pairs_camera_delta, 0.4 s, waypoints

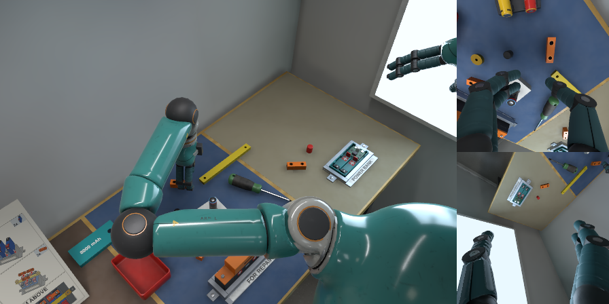R 412 -154 837, -23 26 94, -96 -21 -18, 126, tips 0 -75 146, 12 74 147, -12 74 147. L -107 67 1087, 0 66 75, 13 -74 66, 40, tips 0 29 146, 12 -28 147, -12 -28 147. Base. Camera 1766, 0 -66 -75

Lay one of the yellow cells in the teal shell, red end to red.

R: position x=+0 y=+0 z=+0 | L: position x=-147 y=+60 z=-1 rotation rx=+0.1 ry=-7.2 rz=-7.8 grip=+1 thumb thumb_x=+0 thumb_y=+0 thumb_z=+0 index index_x=+0 index_y=+0 index_z=+0 middle middle_x=+0 middle_y=+0 middle_z=+0 | base forward=+0 left=+0 turn_left=+0.0
